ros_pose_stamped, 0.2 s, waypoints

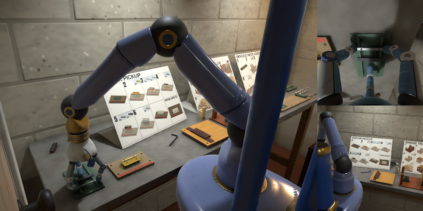R 351 393 24, -1 0 -100, 46 89 0, 65, tips 0 -43 147, 35 22 147, -32 18 146. Base. Camera -268 526 529, 77 -52 -38, -55 -83 2
pose: {position: {x: 0.3510, y: 0.3934, z: 0.0241}, orientation: {x: -0.236, y: -0.972, z: 0.001, w: 0.003}}
gripper: {position: 0.0647}
thumb: {thumb_x: 0.0000, thumb_y: -0.0429, thumb_z: 0.1467}
index: {index_x: 0.0354, index_y: 0.0222, index_z: 0.1467}
middle: {middle_x: -0.0315, middle_y: 0.0182, middle_z: 0.1456}
base: {forward: 0.0000, left: 0.0000, turn_left: 0.000}

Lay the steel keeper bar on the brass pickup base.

pose: {position: {x: 0.3510, y: 0.3934, z: 0.0341}, orientation: {x: -0.231, y: -0.973, z: 0.000, w: 0.005}}
gripper: {position: 0.0503}
thumb: {thumb_x: 0.0000, thumb_y: -0.0386, thumb_z: 0.1462}
index: {index_x: 0.0310, index_y: 0.0171, index_z: 0.1460}
middle: {middle_x: -0.0314, middle_y: 0.0180, middle_z: 0.1457}
base: {forward: 0.0003, left: 0.0003, turn_left: 0.000}
